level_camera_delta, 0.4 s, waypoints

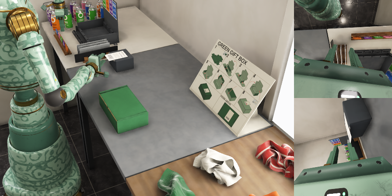R -248 972 1718, 34 7 94, -2 100 -6, 30. L -490 873 1900, 1 100 -1, -16 1 99, 40. Base. Camera 1903, 0 59 81, 100 1 0

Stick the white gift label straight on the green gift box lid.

R514533526499500500500 L500500500 B500500500
